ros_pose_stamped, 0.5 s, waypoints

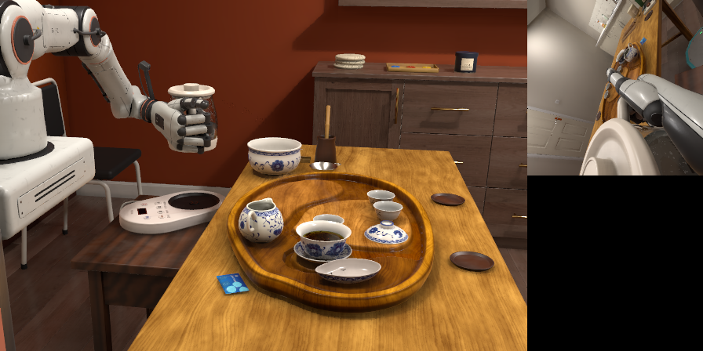R 715 -229 178, 29 -96 -2, -92 -28 -27, 0, tips 93 135 113, 31 59 81, 7 66 83, -18 74 94, -40 64 98. Camera -830 -568 517, 94 14 -30, 15 -99 1
pose: {position: {x: 0.7153, y: -0.2289, z: 0.1781}, orientation: {x: 0.512, y: -0.500, z: 0.613, w: 0.335}}
gripper: {position: 0.0000}
thumb: {thumb_x: 0.0926, thumb_y: 0.1352, thumb_z: 0.1129}
index: {index_x: 0.0312, index_y: 0.0592, index_z: 0.0811}
middle: {middle_x: 0.0068, middle_y: 0.0655, middle_z: 0.0826}
ring: {ring_x: -0.0176, ring_y: 0.0740, ring_z: 0.0938}
little: {little_x: -0.0404, little_y: 0.0639, little_z: 0.0976}

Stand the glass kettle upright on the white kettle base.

pose: {position: {x: 0.7179, y: -0.2290, z: 0.1800}, orientation: {x: 0.515, y: -0.511, z: 0.611, w: 0.316}}
thumb: {thumb_x: 0.0918, thumb_y: 0.1356, thumb_z: 0.1128}
index: {index_x: 0.0320, index_y: 0.0626, index_z: 0.0805}
middle: {middle_x: 0.0069, middle_y: 0.0666, middle_z: 0.0809}
ring: {ring_x: -0.0177, ring_y: 0.0747, ring_z: 0.0925}
little: {little_x: -0.0405, little_y: 0.0639, little_z: 0.0970}
